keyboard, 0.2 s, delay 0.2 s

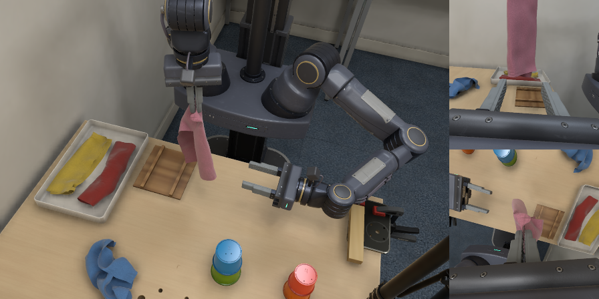R -29 596 623, 6 100 -3, -100 5 -7, 3. L 111 801 593, -95 -1 31, 31 0 95, 55. Base. Camera 988, 4 76 64, 100 -6 0

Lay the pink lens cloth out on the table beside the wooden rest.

R> a1 q6 L> a3 f1 w2
